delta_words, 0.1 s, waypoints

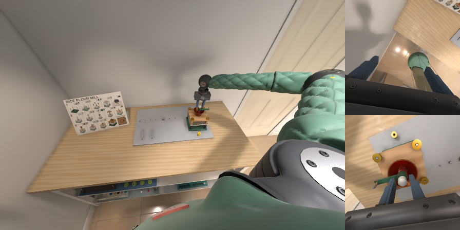R 216 584 686, 0 100 0, -100 0 1, 32. L -731 180 148, 0 100 0, 90 0 44, 110. Base. Head -26 45. Camera 813, 0 71 71, 100 0 0

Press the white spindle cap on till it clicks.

R up 18 tipaway 0 L right 0 tipaway 0 B500500500 E501500
